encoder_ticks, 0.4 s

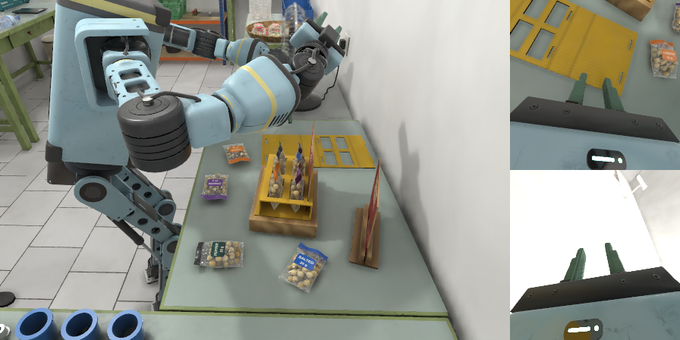R joints 106 94 -83 115 32 25 -78, 502 -366 409, 70 66 25, -64 44 62, 36. L joints 89 0 -76 61 98 -63 -55, 509 -158 58, -18 -65 -74, -97 26 1, 30. Torso joints 451. Base. Camera 28 -1054 605, 31 74 -60, 92 -39 -1
3258,3112,1106,3351,2415,2337,1165,36,3057,2049,1187,2739,3158,1326,1420,30,451,0,0,2048

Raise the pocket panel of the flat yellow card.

3260,3124,1103,3406,2525,2149,1184,36,3046,2027,1201,2694,3175,1319,1365,30,451,0,0,2048
